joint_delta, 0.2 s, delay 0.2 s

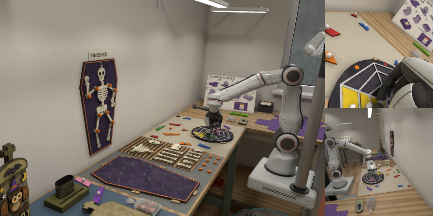R joints -18 -1 123 -63 75 89, 510 5 9, 1 0 -100, 33 -94 0, 0, tips 24 53 153, 26 81 155, 9 64 89, -14 61 79, -31 60 72. Torso joints 306. Base. Camera -127 1537 641, 52 -81 -28, -83 -56 5

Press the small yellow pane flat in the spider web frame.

R500500498501504495501t500499500i500501500m500500501r500500500l501500500 B500500500
